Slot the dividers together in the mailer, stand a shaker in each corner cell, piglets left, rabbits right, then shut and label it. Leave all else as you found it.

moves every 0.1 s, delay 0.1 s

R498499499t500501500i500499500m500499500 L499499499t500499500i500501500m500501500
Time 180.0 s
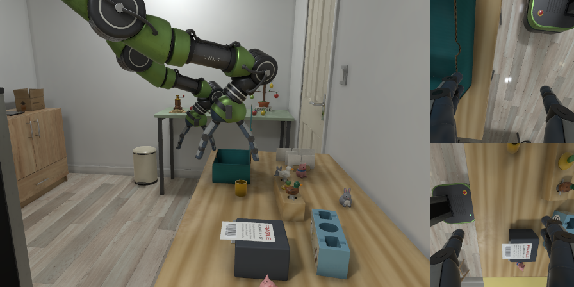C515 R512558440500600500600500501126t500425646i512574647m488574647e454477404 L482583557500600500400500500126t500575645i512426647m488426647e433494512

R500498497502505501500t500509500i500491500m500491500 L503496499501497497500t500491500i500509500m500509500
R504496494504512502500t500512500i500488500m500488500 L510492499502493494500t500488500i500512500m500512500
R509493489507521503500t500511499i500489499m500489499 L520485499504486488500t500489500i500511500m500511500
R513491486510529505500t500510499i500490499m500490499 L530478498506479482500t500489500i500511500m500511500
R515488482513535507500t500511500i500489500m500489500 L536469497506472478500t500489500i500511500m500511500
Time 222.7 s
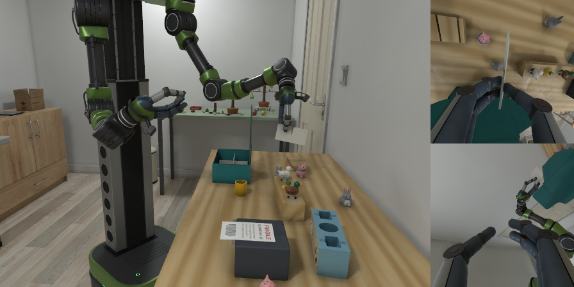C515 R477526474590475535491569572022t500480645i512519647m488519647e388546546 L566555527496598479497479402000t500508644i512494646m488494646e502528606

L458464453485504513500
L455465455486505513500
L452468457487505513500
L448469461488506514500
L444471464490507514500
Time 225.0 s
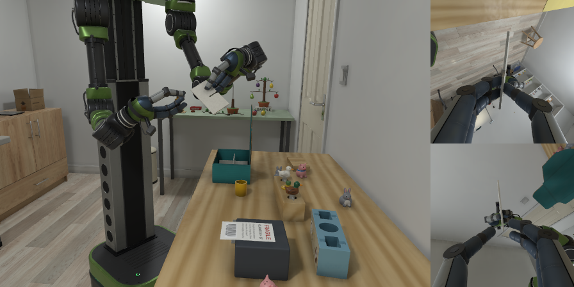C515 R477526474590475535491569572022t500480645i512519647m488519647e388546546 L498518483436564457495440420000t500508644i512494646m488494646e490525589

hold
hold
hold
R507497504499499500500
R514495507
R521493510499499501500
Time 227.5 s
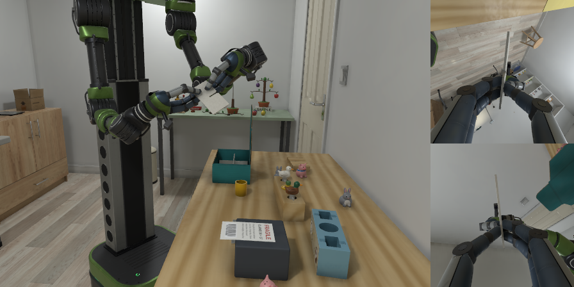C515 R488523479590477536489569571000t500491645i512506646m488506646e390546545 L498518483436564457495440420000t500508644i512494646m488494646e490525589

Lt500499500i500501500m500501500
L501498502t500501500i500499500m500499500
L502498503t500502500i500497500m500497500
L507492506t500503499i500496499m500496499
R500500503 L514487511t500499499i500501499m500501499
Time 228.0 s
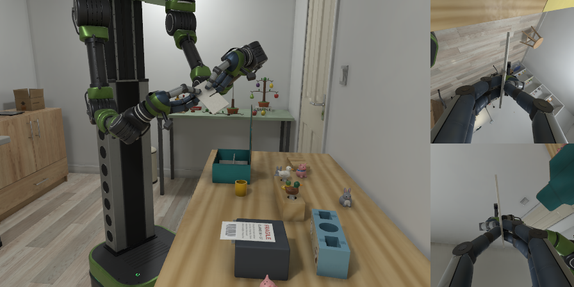C515 R488523479590477536489569571000t500491645i512506646m488506646e390546545 L498518484436564457495440420003t500511645i512491647m488492646e490525589

R503504509497498502500 L525485515501497499500t500507500i500492500m500492500
R508510518493497504500 L535490518503494498500t500516501i500484501m500484501
R514520531488494508500 L546504518506490497500t500518501i500480501m500481501
R519528542483492510500 L553518517508486495500i500486500m500486500
R522534551478489512500 L556529516510483493500t500506500
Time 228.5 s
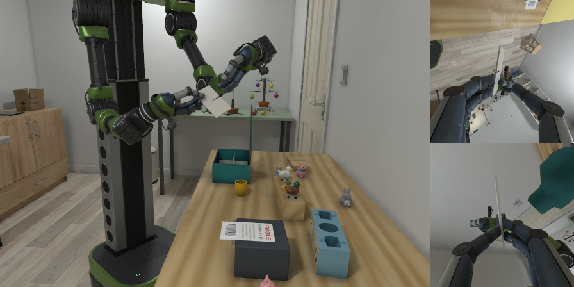C515 R491527485590485542482574564000t500491645i512506646m488506646e390546546 L512515490441567455500444417035t500527646i512475647m488475647e495523590

R522538556475487513500 L558533515511482492500
R521540558473484513500 L557535516513482490500
R519541559471482513500 L556536517514483489500m500499500
R517541559470480513500 L554537520515485487500
R514541559468479513500 L550539524515488486500
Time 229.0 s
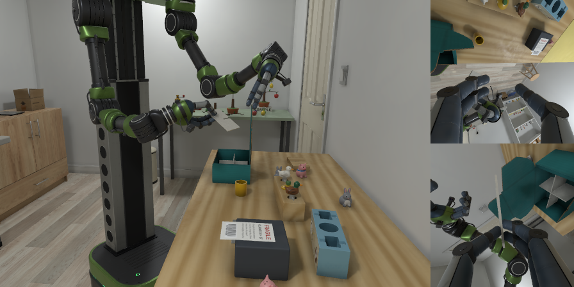C515 R500545509579520559458587527000t500492645i512506646m488506646e391546547 L537530496462581456515458410043t500531646i512470646m488470646e499524595

R511540557467478512500 L541541532516491486500
R509538555465477511500 L531543540516493487500
R508536550465477509500 L521542544515495488500
R507532546465477508500 L514538543514497489500
R509527540465477506500 L509530535511499492500
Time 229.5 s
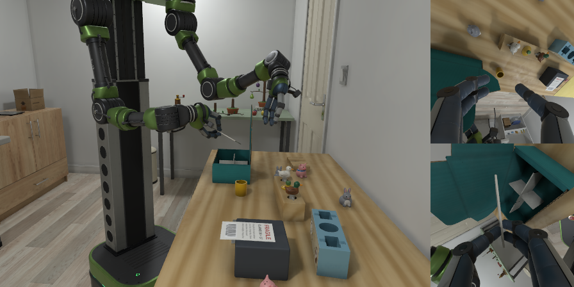C515 R504562533553561560445578469000t500492645i512506646m488506646e396545547 L552548511482594472520476405043t500531646i512470646m488470646e499526599

R510521534464477505500 L505522526508500494500
R511514527464478504500 L503513515505500497500
R511506520463479503500
R509501514463480501500
R507500509463480499500
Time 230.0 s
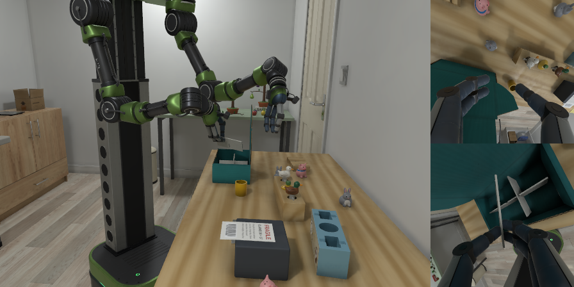C515 R508571545532589533460544420000t500492645i512506646m488506646e404544547 L555556520489598481519484403043t500531646i512470646m488470646e496530603

R506502507464480500500 L498499501
R507506506465480501500
R508509506471484504500
R507512505479488505500
R505509503488494504500
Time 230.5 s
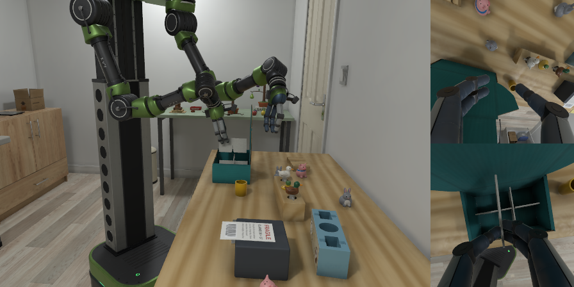C515 R511573547527596494485498401000t500492645i512506646m488506646e411542550 L554556520489598481519484403043t500531646i512470646m488470646e496530603

R502506502494497502500
hold
hold
hold
hold
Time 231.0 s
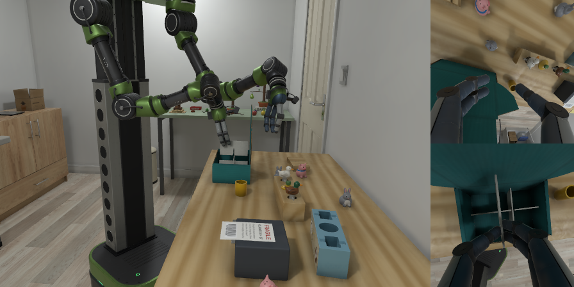C515 R512575547525596488490490401000t500492645i512506646m488506646e414541551 L554556520489598481519484403043t500531646i512470646m488470646e496530603

hold
Rt500511495i500489495m500489495
R498499499
L498499499
hold
R499500500
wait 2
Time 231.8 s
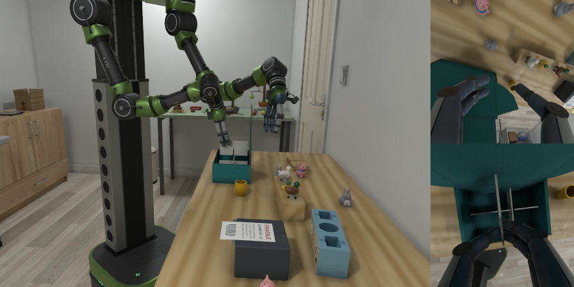C515 R512575547525596488489490401000t500491645i512506646m488506646e414541551 L554556520489598481519484403043t500531646i512470646m488470646e496530603

hold
R499505500499500500500
R500511500
R500517501498499500500
R500519501
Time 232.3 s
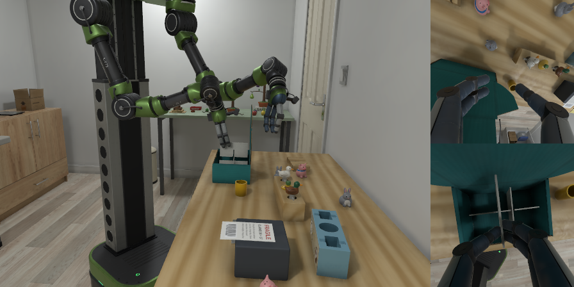C515 R513578547525596487490490401000t500491645i512506646m488506646e414541551 L554556520489598481519484403043t500531646i512470646m488470646e496530603

R499519501
R499518500
R498516500
R499514500
R499514500
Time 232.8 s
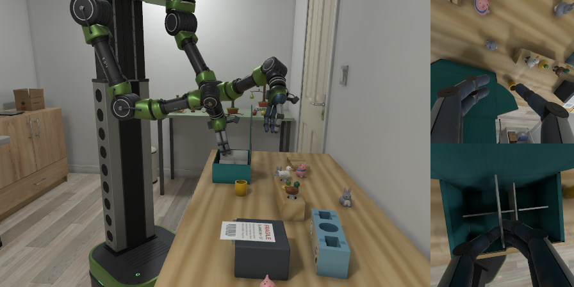C515 R513586547525596486490488401000t500491645i512506646m488506646e412542552 L554556520489598481519484403043t500531646i512470646m488470646e496530603

R499515500
R498517500
R498517500
R499513501
R499506501
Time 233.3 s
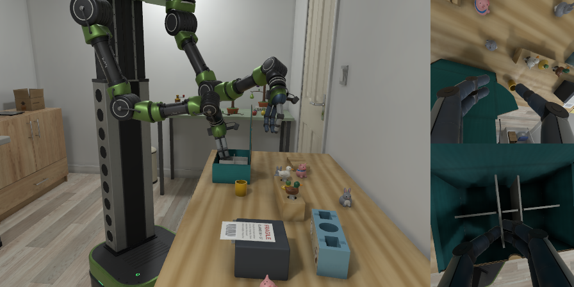C515 R513593547525596486490488401000t500491645i512506646m488506646e412542552 L554556520489598481519484403043t500531646i512470646m488470646e496530603

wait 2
R499499500t500508497i500491496m500492496
R499498500t500503499i500497499m500497499
Rt500499500i500501500m500501500
R499497500t500498500i500502500m500502500
R499489500t500497500i500503500m500503500
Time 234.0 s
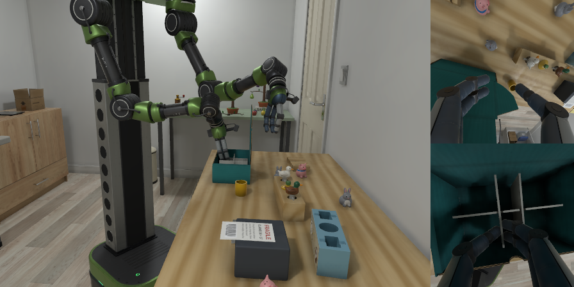C515 R513593547525596486490488401000t500490645i512507647m488507647e412542552 L554556520489598481519484403043t500531646i512470646m488470646e496530603

R499479499t500501500i500500499m500499500
R499468494499501499500t500496500i500505500m500505500
R499462486497501498500t500488500i500513500m500514500
R499466470492501497500t500487500i500515501m500515500
R500473454488501495500i500511500
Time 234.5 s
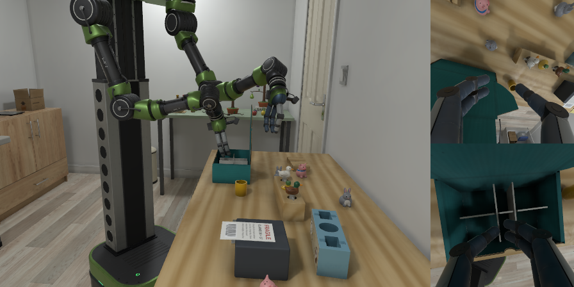C515 R513584545526595485490487401012t500484646i512513646m488513647e412542552 L554556520489598481519484403043t500531646i512470646m488470646e496530603

R500479441484501494500
R499481436483501494500
R499482434482502494500
R498482435482502494500
R498482438482502495500
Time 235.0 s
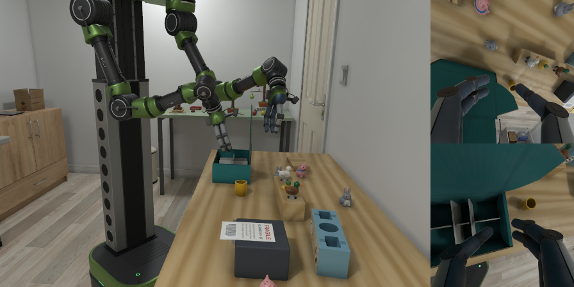C515 R513575521533588466487469406031t500475646i512524646m488524647e412542548 L554556520489598481519484403043t500531646i512470646m488470646e496530603

R498483444484501496500
R498486456487501497500
R498490468491501498500
R498494482494501498500
R499497492497500499500
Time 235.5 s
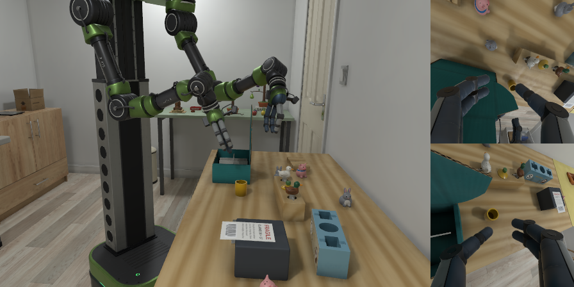C515 R513568499537577448482451415031t500475646i512524646m488524647e412541545 L554556520489598481519484403043t500531646i512470646m488470646e496530603

hold
hold
hold
B501499500
B504495500
B508489500
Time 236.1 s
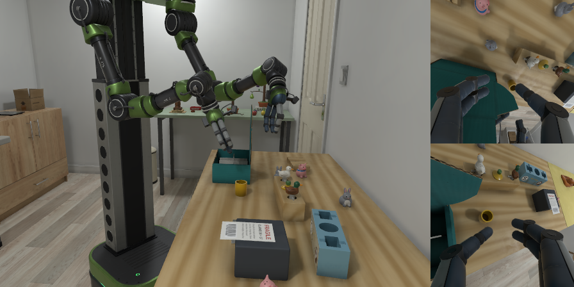C515 R513568497538575446482449416031t500475646i512524646m488524647e412541544 L554556520489598481519484403043t500531646i512470646m488470646e496530603

B512483500
B517478500
B521473500
B525469500
B528464500
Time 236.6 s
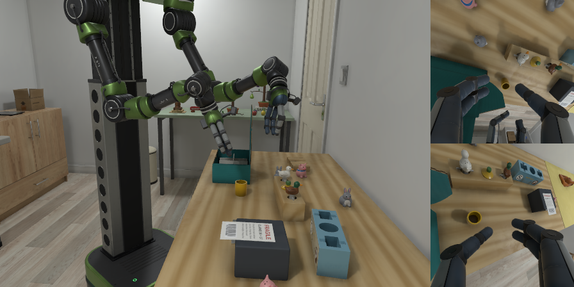C515 R512568485538575446482449416031t500475646i512524646m488524647e411541532 L553556508489598481519484403043t500531646i512470646m488470646e495530591

B531460501
B534456501
B537452500
B540449500
B542446500
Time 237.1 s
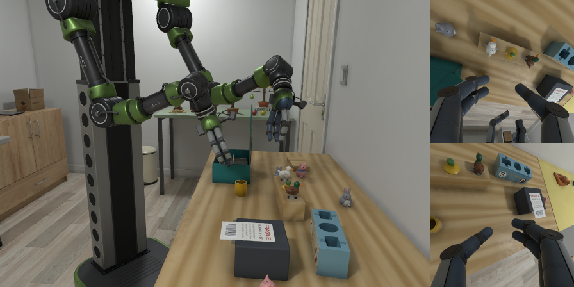C515 R511568458538575446482449416031t500475646i512524646m488524647e410541505 L552556481489598481519484403043t500531646i512470646m488470646e493530563

B543444500
B544443500
B545442501
B546441501
B545441501
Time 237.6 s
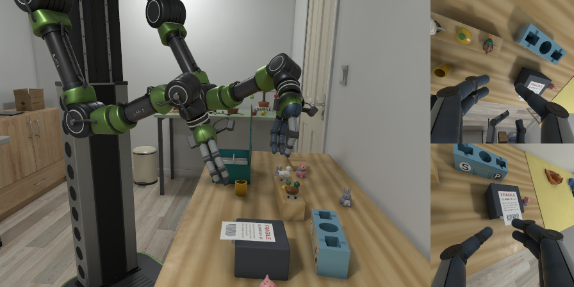C515 R508568420538575446482449416031t500475646i512524646m488524647e407541467 L549556443489598481519484403043t500531646i512470646m488470646e491530526

L499499500 B545442500
B544443500
B543445500
B541447500
B539449500
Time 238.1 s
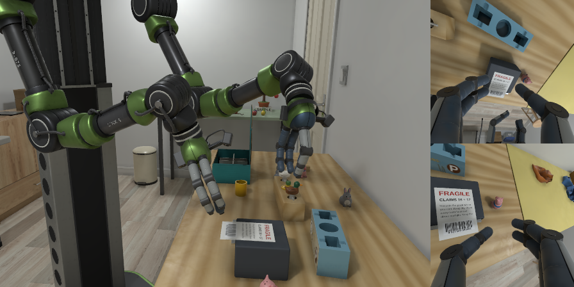C515 R505568381538575446482449416031t500475646i512524646m488524647e404541429 L546556404489598481520484403043t500531646i512470646m488470646e488530487

B537452501
B535456501
B531460500
B528464500
B524469500
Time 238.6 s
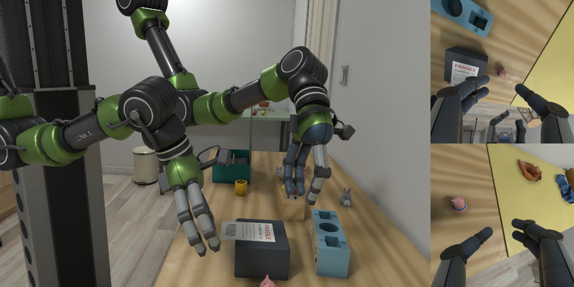C515 R503568350538575446482449416031t500475646i512524646m488524647e402541397 L544556373489598481520484403043t500531646i512470646m488470646e486530456

B520474500
B516479500
B512484500
B508490500
B504495500
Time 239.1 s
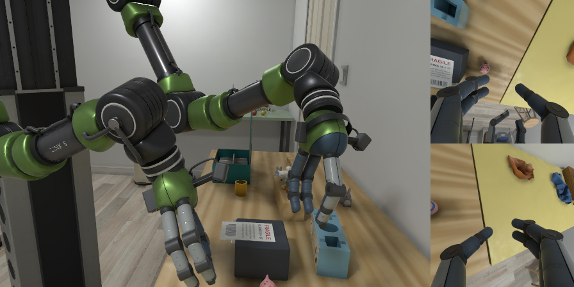C515 R502568333538575446482449416031t500475646i512524646m488524647e401541381 L543556356489598481520484403043t500531646i512470646m488470646e484530440

hold
hold
hold
hold
hold
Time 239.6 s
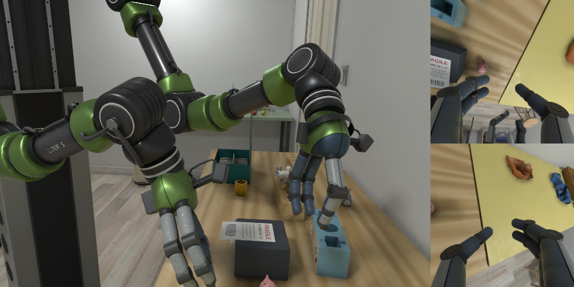C515 R502568332538575446482449416031t500475646i512524646m488524647e401541379 L543556355489598481520484403043t500531646i512470646m488470646e484530438

L495509502502500500500
L489520506503501501500
L482535511506502502500
L477546514507502503500
L474553516509502503500
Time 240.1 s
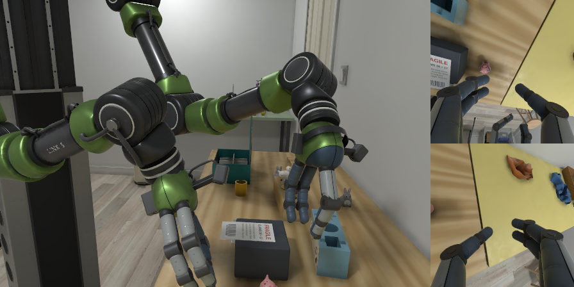C515 R502568332538575446482449416031t500475646i512524646m488524647e401541379 L541561356488598485519487403043t500531646i512470646m488470646e482531439

L473554516509502503500
L478544513507502502500
L483532510505502502500
L490518506
hold
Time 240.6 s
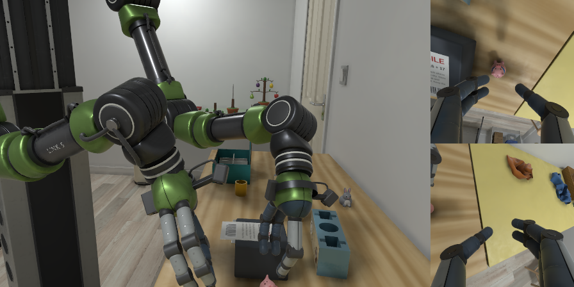C515 R502568332538575446482449416031t500475646i512524646m488524647e401541379 L531582362483598496517499401043t500531646i512470646m488470646e476536443

L497502502
L498500501
hold
hold
L499506501
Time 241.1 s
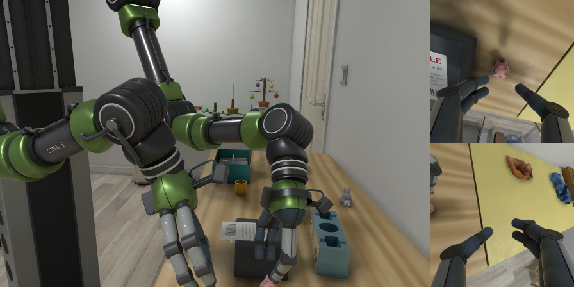C515 R502568332538575446482449416031t500475646i512524646m488524647e401541379 L530584363483598497516500401043t500531646i512470646m488470646e475536443

L499514501
L498522502
L498524502t500496500i500504500m500504500
L498523502t500495500i500505500m500505500
L498520502t500495500
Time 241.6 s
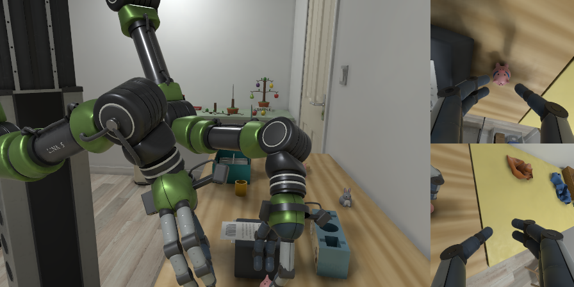C515 R502568332538575446482449416031t500475646i512524646m488524647e401541379 L529591364482598497516500401040t500529646i512472646m488472646e475536444

L498513501t500495500i500505500m500505500
Lt500495500i500505500m500504500
Lt500495500i500505500m500504500
Lt500495500i500505500m500504500
Lt500495500i500505500m500504500
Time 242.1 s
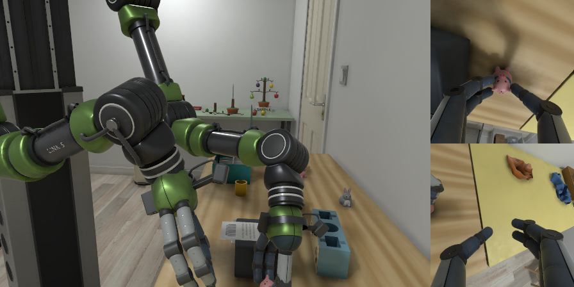C515 R502568332538575446482449416031t500475646i512524646m488524647e401541379 L529596364483598497516500401025t500521646i512479646m488478646e475537444

Lt500495500i500505500m500504500
Lt500501500i500499500m500504500
Lt500501499m500505500
Lt500497499i500503499m500501500
Lt500492498i500506499m500501499
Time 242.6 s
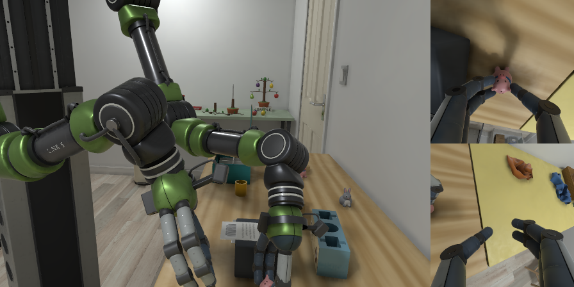C515 R502568332538575446482449416031t500475646i512524646m488524647e401541379 L529596364483598497516500401022t500520646i512480647m488483647e475537444

Lt500492498m500501499
Lt500493498m500503499
Li500507498m500504499
hold
L500500501
hold
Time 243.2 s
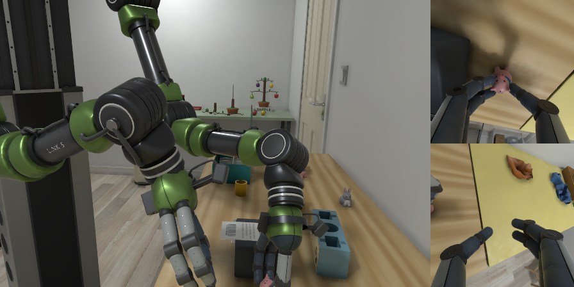C515 R502568332538575446482449416031t500475646i512524646m488524647e401541379 L529596364483598497516500401019t500518645i512481647m488483646e475537444

hold
L499488501
L499476502
L499459505
L497449510
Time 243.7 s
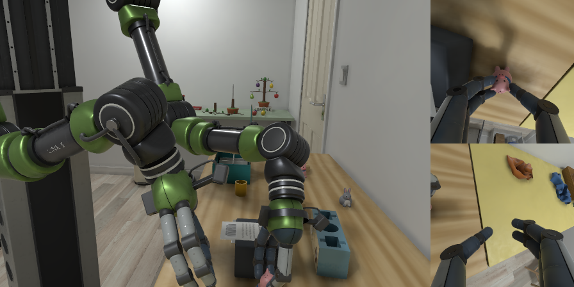C515 R502568332538575446482449416031t500475646i512524646m488524647e401541379 L529591364483598497516500401019t500518645i512481647m488483646e475537444

L494445525498501501500
L490449541497501503500t500493498i500508497m500504498
L485459561496502504500t500492497i500509497m500505498
L481468575496502504500t500491497
L478479584496503505500i500509497
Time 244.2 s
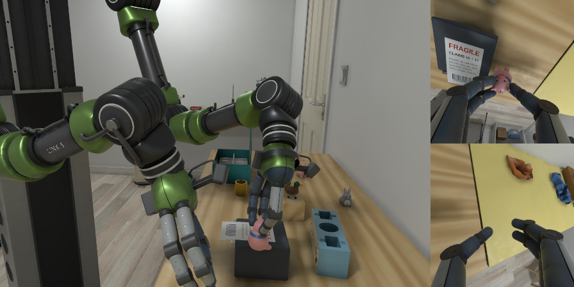C515 R502568332538575446482449416031t500475646i512524646m488524647e401541379 L526571379480598493515496401018t500517645i512481647m488483646e471540451

L476487588496502505500
L476496589496500506500
L476503589496498506500
L476509589496495506500
L475513589496492505500
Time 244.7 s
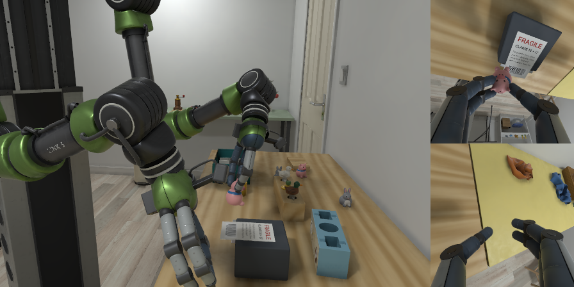C515 R502568332538575446482449416031t500475646i512524646m488524647e401541379 L516567415474596486515490402018t500517645i512481647m488483646e455546469

L472516588497488504500
L469519586497485502500
L463522582498482499500
L456524577501482496500
L448527569505486492500
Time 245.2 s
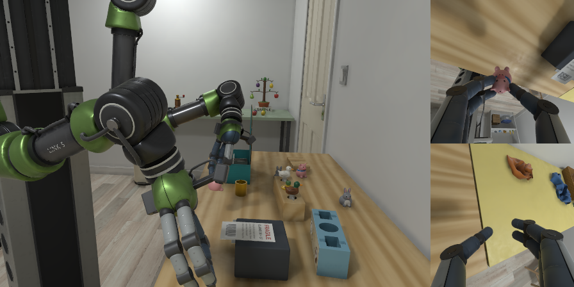C515 R502568332538575446483449416031t500475646i512524646m488524647e401541379 L504575451475594475535485407018t500517645i512481647m488483646e431546473

L441529561510493489500
L436532550516504486500
L435534541521516486500
L440533533523528487500
L446530528524537490500
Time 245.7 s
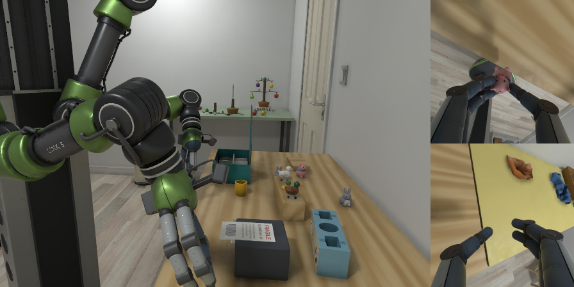C515 R502568332538575446482449416031t500475646i512524646m488524647e401541379 L480587474493599492532495405018t500517645i512481647m488483646e407536451

L456525524522543493500
L464521522520546496500
L473516521517549498500
L479512521514550500500
L485508522512550502500
